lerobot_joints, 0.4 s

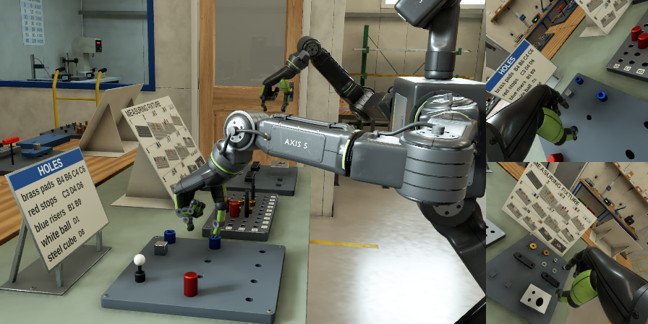R joints 51 74 -13 110 79 -96 19, 432 -404 222, 0 0 -100, 100 9 0, 28, tips 15 17 124, 15 76 125, 6 44 75, -10 40 66, -21 39 60. L joints 80 75 -77 105 83 -57 9, 495 343 77, 0 0 -100, -93 37 0, 25, tips 15 -19 124, 15 -74 125, 6 -44 74, -10 -40 66, -21 -39 60. Torso joints 409. Base. Camera 296 1172 399, 14 -96 -22, -99 -15 2
{"right_j1.pos": 51.4, "right_j2.pos": 73.7, "right_j3.pos": -12.8, "right_j4.pos": 109.6, "right_j5.pos": 78.7, "right_j6.pos": -95.8, "right_j7.pos": 19.0, "right_grip.pos": 29, "right_thumb_x.pos": 15.2, "right_thumb_y.pos": 16.9, "right_thumb_z.pos": 124.4, "right_index_x.pos": 15.1, "right_index_y.pos": 76.3, "right_index_z.pos": 125.5, "right_middle_x.pos": 6.4, "right_middle_y.pos": 43.9, "right_middle_z.pos": 74.7, "right_ring_x.pos": -9.8, "right_ring_y.pos": 40.1, "right_ring_z.pos": 66.1, "right_little_x.pos": -21.0, "right_little_y.pos": 39.5, "right_little_z.pos": 59.7, "left_j1.pos": 79.7, "left_j2.pos": 75.4, "left_j3.pos": -77.1, "left_j4.pos": 105.2, "left_j5.pos": 82.7, "left_j6.pos": -57.1, "left_j7.pos": 9.0, "left_grip.pos": 26, "left_thumb_x.pos": 14.7, "left_thumb_y.pos": -18.9, "left_thumb_z.pos": 124.1, "left_index_x.pos": 15.2, "left_index_y.pos": -74.3, "left_index_z.pos": 125.2, "left_middle_x.pos": 6.2, "left_middle_y.pos": -43.6, "left_middle_z.pos": 73.8, "left_ring_x.pos": -9.9, "left_ring_y.pos": -39.9, "left_ring_z.pos": 66.0, "left_little_x.pos": -21.4, "left_little_y.pos": -39.0, "left_little_z.pos": 59.6, "t1.pos": 408.9, "forward.pos": 0.0, "left.pos": 0.0, "turn_left.pos": 0.0}

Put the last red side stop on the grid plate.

{"right_j1.pos": 51.5, "right_j2.pos": 73.6, "right_j3.pos": -12.9, "right_j4.pos": 109.6, "right_j5.pos": 78.6, "right_j6.pos": -95.9, "right_j7.pos": 19.0, "right_grip.pos": 30, "right_thumb_x.pos": 14.6, "right_thumb_y.pos": 16.7, "right_thumb_z.pos": 124.7, "right_index_x.pos": 15.4, "right_index_y.pos": 76.1, "right_index_z.pos": 125.4, "right_middle_x.pos": 6.4, "right_middle_y.pos": 44.0, "right_middle_z.pos": 74.7, "right_ring_x.pos": -9.9, "right_ring_y.pos": 40.1, "right_ring_z.pos": 65.4, "right_little_x.pos": -20.7, "right_little_y.pos": 39.5, "right_little_z.pos": 59.7, "left_j1.pos": 76.6, "left_j2.pos": 80.3, "left_j3.pos": -74.6, "left_j4.pos": 92.5, "left_j5.pos": 97.5, "left_j6.pos": -56.7, "left_j7.pos": -16.3, "left_grip.pos": 26, "left_thumb_x.pos": 14.8, "left_thumb_y.pos": -19.1, "left_thumb_z.pos": 124.1, "left_index_x.pos": 15.1, "left_index_y.pos": -74.1, "left_index_z.pos": 125.0, "left_middle_x.pos": 6.3, "left_middle_y.pos": -43.3, "left_middle_z.pos": 73.7, "left_ring_x.pos": -9.9, "left_ring_y.pos": -39.9, "left_ring_z.pos": 66.2, "left_little_x.pos": -21.1, "left_little_y.pos": -39.1, "left_little_z.pos": 59.1, "t1.pos": 408.8, "forward.pos": 0.0, "left.pos": -0.1, "turn_left.pos": 0.0}
